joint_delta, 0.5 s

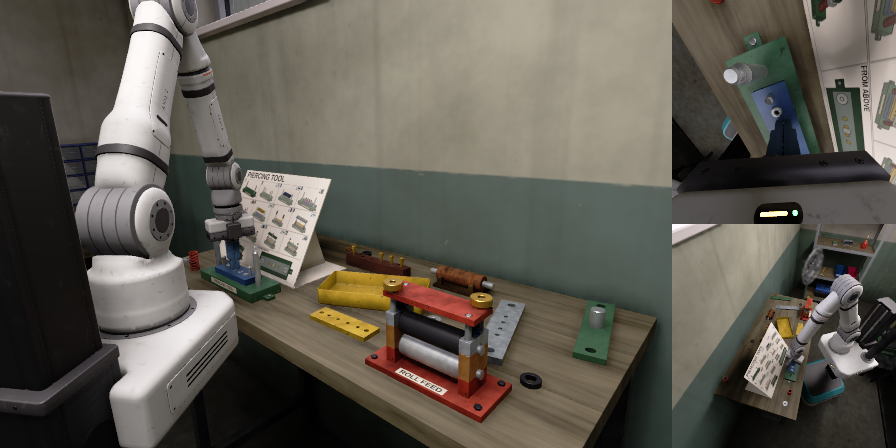R joints -2 25 134 0 21 -38, 428 15 52, -1 0 -100, 65 -76 0, 0. Torso joints 540. Base. Camera -494 -453 402, 95 20 -25, 20 -98 -5

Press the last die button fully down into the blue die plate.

R480493482500526520505 B500500500
